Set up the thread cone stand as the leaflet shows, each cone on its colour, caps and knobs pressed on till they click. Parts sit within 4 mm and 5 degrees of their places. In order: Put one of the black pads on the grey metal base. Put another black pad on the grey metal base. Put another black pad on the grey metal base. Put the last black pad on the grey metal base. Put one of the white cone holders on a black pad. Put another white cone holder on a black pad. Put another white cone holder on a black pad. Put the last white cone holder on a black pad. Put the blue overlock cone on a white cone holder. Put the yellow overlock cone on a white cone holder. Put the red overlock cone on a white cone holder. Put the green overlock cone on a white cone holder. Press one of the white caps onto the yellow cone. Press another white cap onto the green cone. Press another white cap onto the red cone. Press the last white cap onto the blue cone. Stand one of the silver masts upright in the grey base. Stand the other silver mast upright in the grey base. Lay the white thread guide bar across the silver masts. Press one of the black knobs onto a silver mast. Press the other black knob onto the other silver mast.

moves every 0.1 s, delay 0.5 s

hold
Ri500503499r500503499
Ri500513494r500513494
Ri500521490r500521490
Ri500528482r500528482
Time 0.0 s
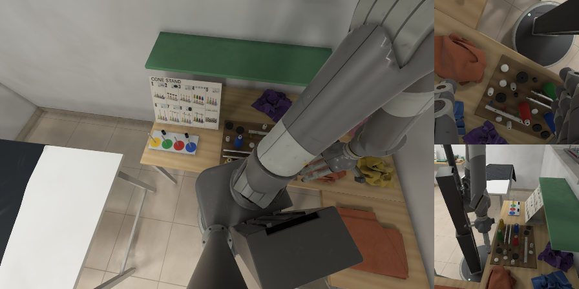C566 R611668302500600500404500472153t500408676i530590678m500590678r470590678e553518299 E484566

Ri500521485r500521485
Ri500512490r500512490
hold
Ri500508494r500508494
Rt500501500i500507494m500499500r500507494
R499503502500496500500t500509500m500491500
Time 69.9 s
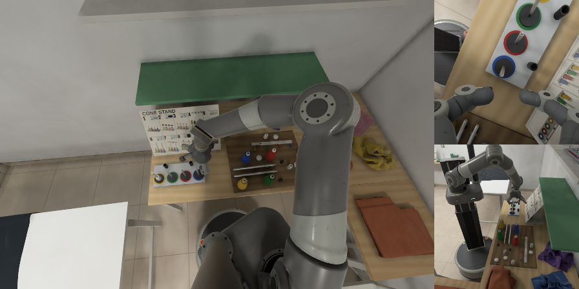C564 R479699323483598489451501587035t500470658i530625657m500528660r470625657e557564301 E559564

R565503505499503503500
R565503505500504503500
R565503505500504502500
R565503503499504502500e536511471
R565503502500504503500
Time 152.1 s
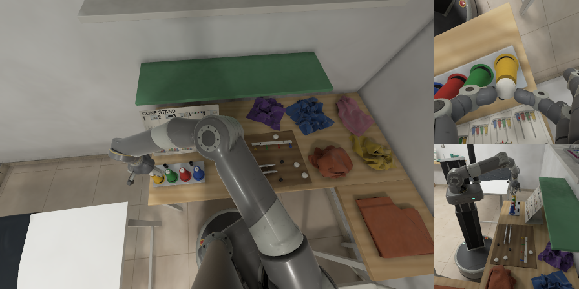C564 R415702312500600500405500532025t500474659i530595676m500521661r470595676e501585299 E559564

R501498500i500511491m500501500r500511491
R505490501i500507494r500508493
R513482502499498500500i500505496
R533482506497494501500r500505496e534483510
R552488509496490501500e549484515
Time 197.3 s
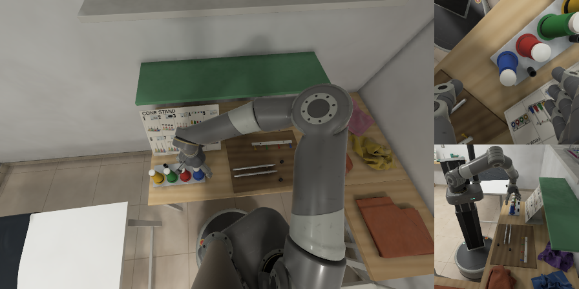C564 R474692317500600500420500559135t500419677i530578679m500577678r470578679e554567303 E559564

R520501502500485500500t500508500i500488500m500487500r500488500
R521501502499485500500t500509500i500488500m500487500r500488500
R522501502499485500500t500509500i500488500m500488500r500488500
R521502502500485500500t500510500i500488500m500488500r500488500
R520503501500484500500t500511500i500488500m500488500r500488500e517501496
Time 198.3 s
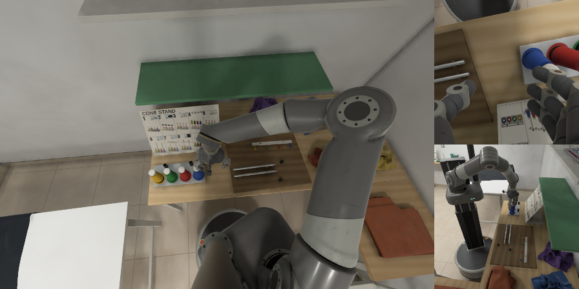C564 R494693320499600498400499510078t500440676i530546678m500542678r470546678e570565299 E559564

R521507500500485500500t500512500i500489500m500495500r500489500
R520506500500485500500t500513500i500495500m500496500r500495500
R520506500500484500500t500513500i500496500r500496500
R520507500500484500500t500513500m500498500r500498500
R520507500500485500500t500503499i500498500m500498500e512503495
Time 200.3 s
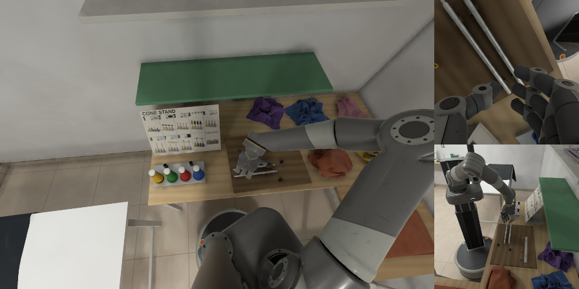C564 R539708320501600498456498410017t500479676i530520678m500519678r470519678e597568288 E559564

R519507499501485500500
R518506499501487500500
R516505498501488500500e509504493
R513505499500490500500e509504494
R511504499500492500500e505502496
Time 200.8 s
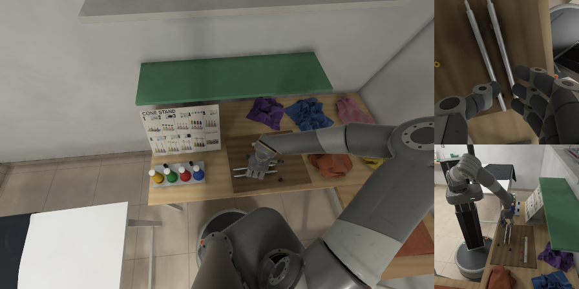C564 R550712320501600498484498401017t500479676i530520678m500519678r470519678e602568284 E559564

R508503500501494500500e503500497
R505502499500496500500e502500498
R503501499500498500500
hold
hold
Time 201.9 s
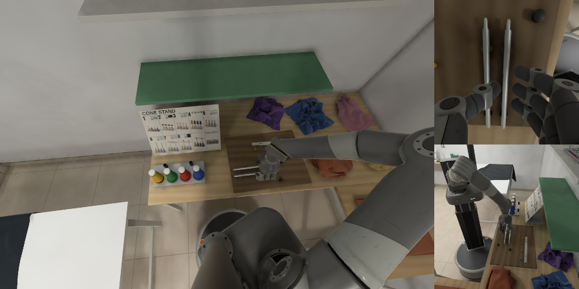C564 R561716319500600500513500401017t500479676i530520678m500519678r470519678e608570279 E559564

R500513499
R501505499
R500501500
hold
Rt500505500i500495500m500495500r500495500
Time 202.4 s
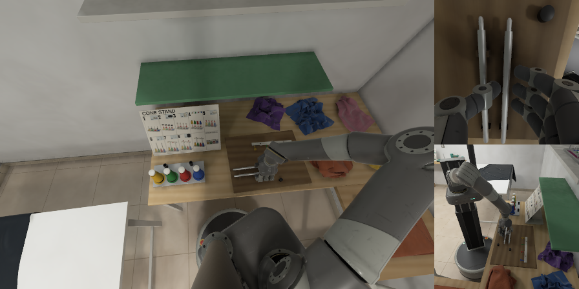C564 R562727319500600500513500401017t500479676i530520678m500519678r470519678e608578284 E559564

hold
Rt500505500m500494500r500494500
Rt500505500i500495500m500494500r500494500
Rt500499500i500495500m500499500r500499500
Rt500501499i500499500m500498499r500498499
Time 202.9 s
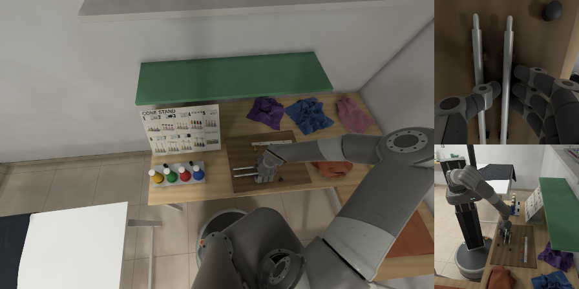C564 R562730319500600500513500401017t500479676i530520678m500519678r470519678e608580285 E559564

Rt500506497i500498499m500496498r500496498
Rt500512495i500497498m500494497r500494497
Rt500516494i500494497m500492497r500492497
hold
Rt500514495
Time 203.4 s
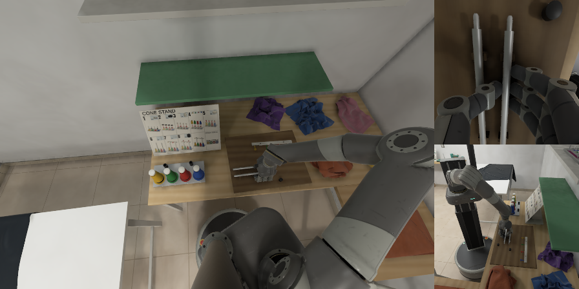C564 R562730319500600500513500401009t500482677i530514679m500514679r470514679e608580285 E559564

Rt500513495
hold
hold
R498488500500501500500e501492496
R495475501499504498500e497482495
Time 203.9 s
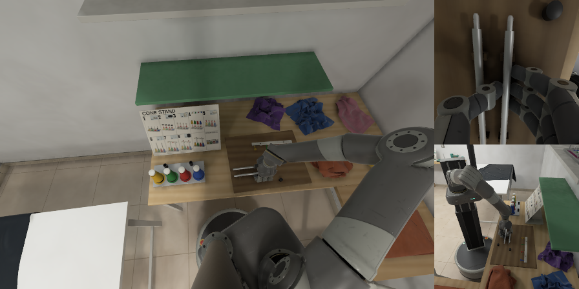C564 R562730319500600500513500401007t500484676i530514678m500513678r470513678e607580285 E559564

R486466503497512493500
R474463505495521489500
R466465506494527486500
R463470504494530485500
R462474502493531485500
R461476499493532485500e458504523
R460477498492532486500
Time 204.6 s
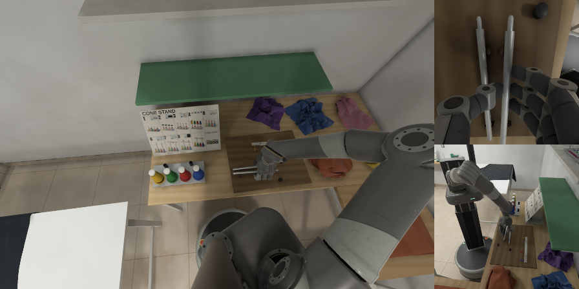C564 R559721320505600498504498400007t500484676i530514678m500513678r470513678e604574286 E559564

R461478496491531488500
R461479496490531489500
R461480496489532490500
R460481496488532492500
R460482496487532495500e491521510
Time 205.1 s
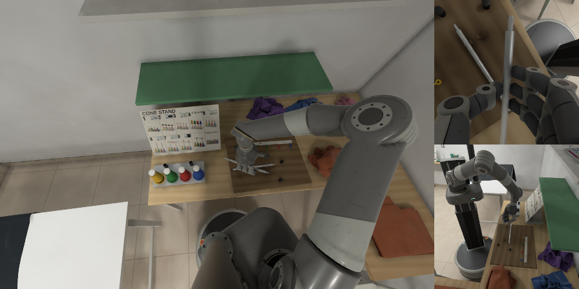C564 R540704321525594478448494415007t500484676i530514678m500513678r470513678e580569298 E559564

R460484497486532497500e498524509
R459486498486531499500e503524507
R457487500486531501500
R457488501486531502500
R456490504486530504500
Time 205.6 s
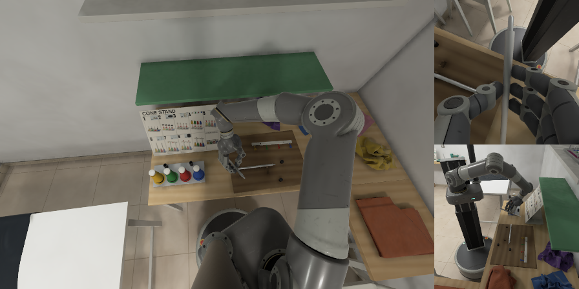C564 R518692318520581445408496461007t500484676i530514678m500513678r470513678e564575305 E559564

R453492506487529506500
R451494510487528508500
R449496513487527510500
R447501514487525511500
R446505514486523512500
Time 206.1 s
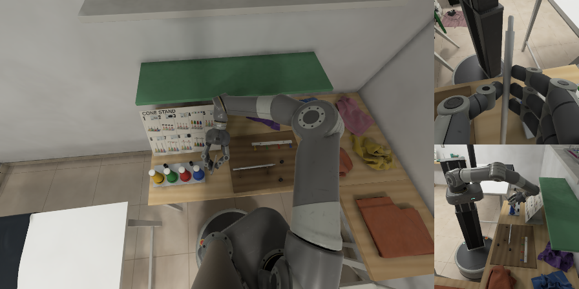C564 R493684316482563425402497521007t500484676i530514678m500513678r470513678e565587309 E559564

R444507512487522513500
R443508511489522513500
R445509510491522513500
R449509509493520512500
R461507507495516509500
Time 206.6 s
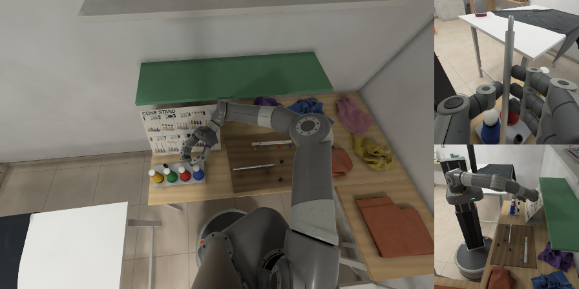C564 R464680322438537431425497566007t500484676i530514678m500513678r470513678e568605311 E559564

R475505505498511506500
R489502502500506503500
R498501500500503501500
hold
hold
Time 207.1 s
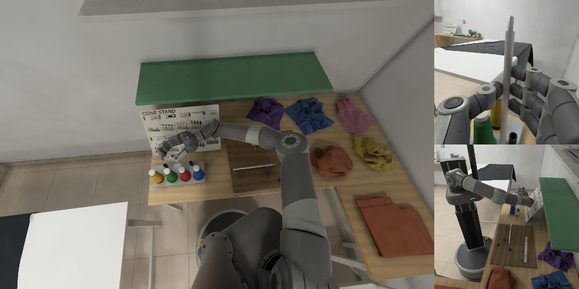C564 R433683329411506455455500589007t500484676i530514678m500513678r470513678e564631310 E559564

hold
Re499496501
Re496488504
Re493484506
Re492484506
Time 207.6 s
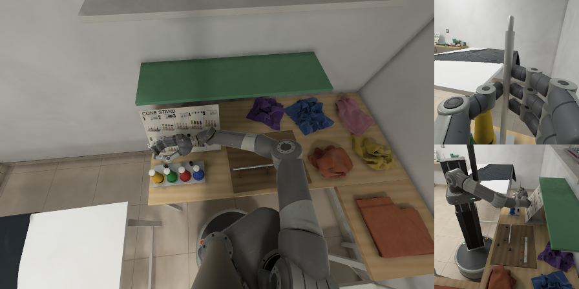C564 R426684330407500464464501593007t500484676i530514678m500513678r470513678e564638308 E559564

Re492484505
R499504500501500500500e492490503
R498508500502500500500e491498502
R498510500e494504500
R500511500e496507499
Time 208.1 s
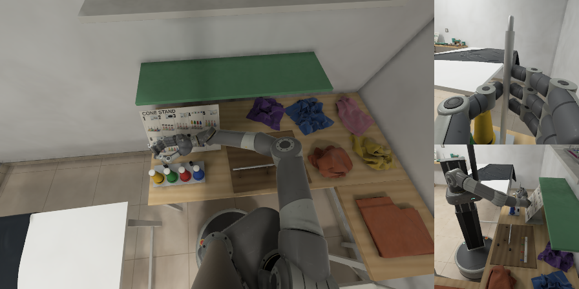C564 R426685330407500464464500593007t500484676i530514678m500513678r470513678e562634309 E559564

R500514499e494510499
R500517499e494512498
R500517499e494512498
R501513500e496509498
R500507500e497505499
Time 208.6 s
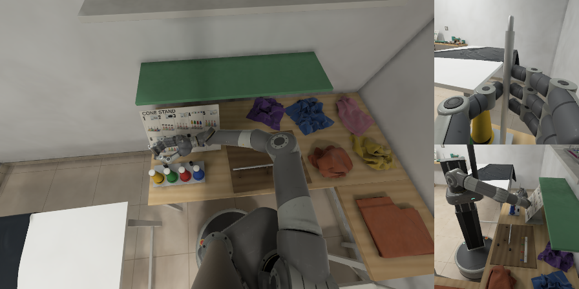C564 R425687330407501464464499593007t500484676i530514678m500513678r470513678e558631311 E559564

R500501500e499501500
Ri500492497
hold
hold
R500500500
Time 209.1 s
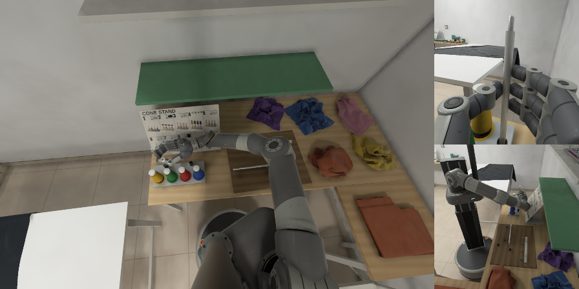C564 R425696330407500464464499593007t500484676i530514678m500513678r470513678e555636310 E559564

hold
R500500501
hold
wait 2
Rt500507498i500496499m500496499r500496499
Rt500501500i500499500m500499500r500499500
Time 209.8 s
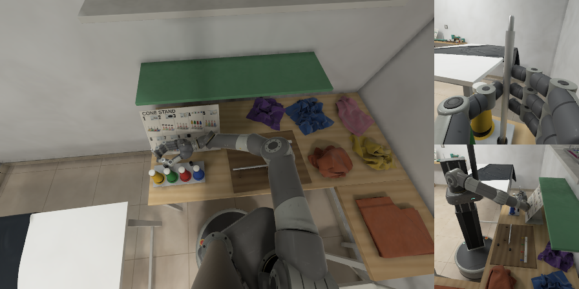C564 R425696330407501464464499593007t500484676i530514678m500513678r470513678e555637310 E559564

Rt500499500i500501500m500501500r500501500
Rt500497500i500503500m500503500r500503500
Rt500497499i500504499m500504499r500504499
Rt500493500i500507500m500508500r500509500
Ri500507500m500508500r500508500
R500500500500500501500t500495500m500506500
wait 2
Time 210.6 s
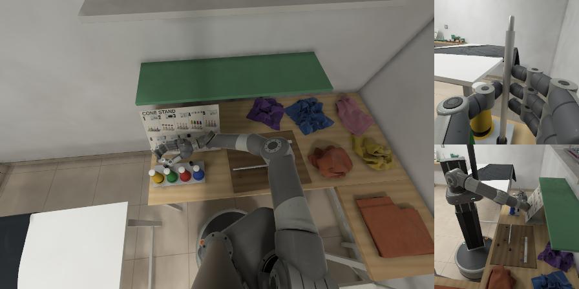C564 R425696330407501464464499593010t500482676i530516678m500515679r470514679e555637310 E559564

R505499501t500499500
R516500505
R531499507502497497500
R545496504504491492500
R553494499507486488500t500501500i500499500m500499500r500499500
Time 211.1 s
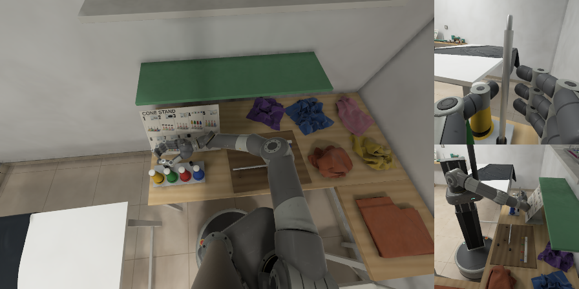C564 R425696330407500464464499593025t500475676i530523678m500523678r470523678e554637309 E559564

R554494493510482485500t500505498i500497499m500497499r500497499
R552494488511479484500t500501500i500499500m500499500r500499500
R550494487513477484500t500506498i500497499m500497499r500496499
R549496486515476485500t500509498i500495499m500495499r500495499
R548498487517476486500t500500501i500500501m500499500r500499500
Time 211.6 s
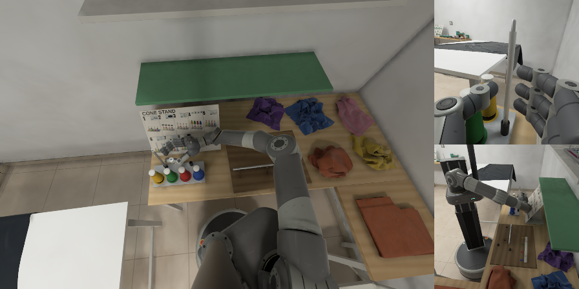C564 R438696332409506459459498591026t500475676i530524678m500524678r470523678e560631310 E559564

R546500489518475488500t500503500i500498500m500498500r500498500
R544503492517473490500t500498501i500501500m500501500r500500501
R543506495517472491500t500498501i500499500m500500501r500500501
R542507498517471493500r500501500
R542508500517470495500
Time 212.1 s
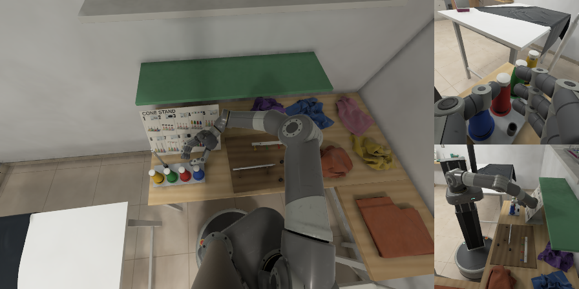C564 R467694326435541436428495569018t500479674i530521677m500521677r470520678e562604312 E559564

R541509501516469497500
R540509503515468499500
R540509504514468501500
R541509505514467502500
R541510505513467504500
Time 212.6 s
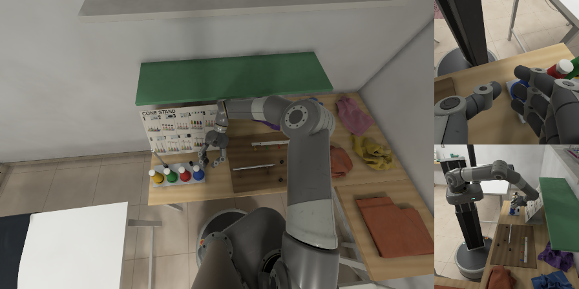C564 R493697323477572434404493525017t500480675i530520678m500520678r470519678e557584310 E559564

R539510505511467506500
R539511505510468508500
R539511505509468509500
R540511504508467510500
R539511503508467510500
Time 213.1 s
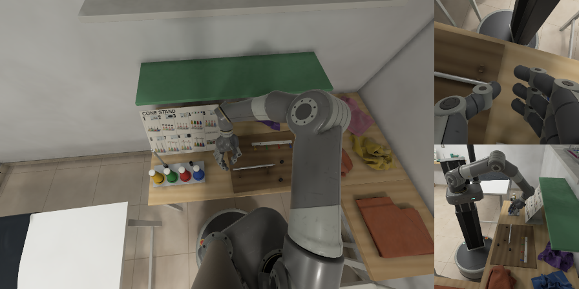C564 R516703325511588454407493465018t500479676i530519678m500520678r470520678e556572305 E559564

R539511502507468510500
R538511501506468510500
R537511500505470510500
R531510498504474509500
R521507498504482506500
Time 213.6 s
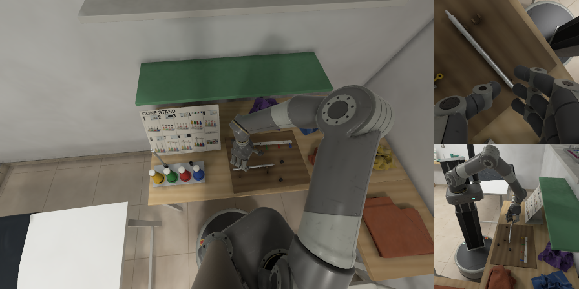C564 R538709329516597481447492416018t500479676i530519678m500520678r470520678e569564299 E559564

R511504499503490503500
R504501500501496501500
hold
R501500500
hold
